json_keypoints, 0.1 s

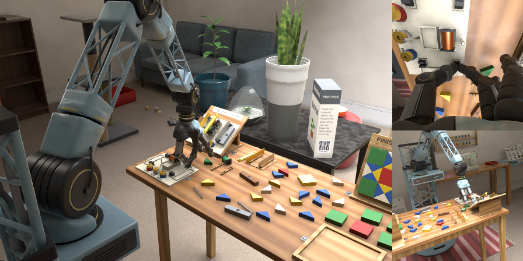R 663 231 43, 0 0 -100, 100 0 0, 0, tips 0 -11 175, 30 101 173, 0 8 177, -30 100 174. Base. Camera -212 -713 754, 64 65 -41, 71 -71 -2
{"arm": {"points": [662.8, 230.5, 162.6, 653.2, 230.6, 42.6, 673.2, 230.7, 42.7], "thumb": [0.0, -10.9, 175.1], "index": [30.3, 101.3, 173.2], "middle": [0.0, 8.3, 177.4], "ring": [-30.3, 100.1, 173.9]}, "base": [0.0, 0.0, 0.000]}

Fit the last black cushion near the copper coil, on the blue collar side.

{"arm": {"points": [662.6, 230.7, 170.7, 653.2, 230.8, 50.6, 673.2, 230.8, 50.7], "thumb": [0.0, -10.9, 174.6], "index": [30.3, 106.9, 169.2], "middle": [0.0, 6.2, 175.9], "ring": [-30.3, 107.1, 169.9]}}
